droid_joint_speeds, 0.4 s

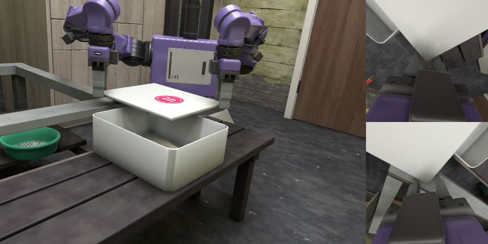R joints 121 44 69 73 -29 -120 -22, 580 -308 429, 0 -2 -100, 100 -1 0, 42. L joints 123 -8 40 38 6 -110 -24, 617 33 429, -1 2 -100, -100 0 1, 40. Torso joints 64. Camera 1410 -181 640, -94 13 -33, 10 99 9

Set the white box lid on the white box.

[-0.01, 0.00, 0.00, 0.00, -0.02, 0.02, -0.01, 0.66, -0.01, 0.00, 0.00, 0.00, -0.01, 0.02, -0.01, 0.66, 0.000]
